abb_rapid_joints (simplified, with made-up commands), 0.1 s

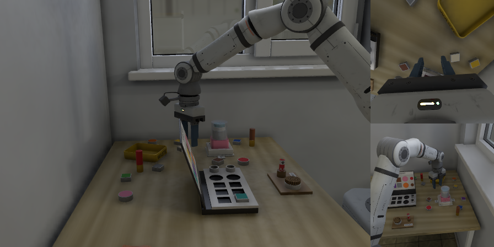R joints 27 35 86 0 59 -66, 594 -272 57, 0 0 -100, 63 -78 0, 44. Torso joints 324. Base. Camera 507 720 377, 10 -96 -25, -100 -10 -2
MoveAbsJ [27.0,35.4,85.6,0.2,59.1,-66.0], v10, fine, tool0;
g_MoveTo 44.2;
Set_torso [324.2];
Set_base [0.0,0.0,0.0];

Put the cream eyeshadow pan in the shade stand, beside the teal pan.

MoveAbsJ [29.9,41.9,75.1,0.1,63.0,-73.1], v500, fine, tool0;
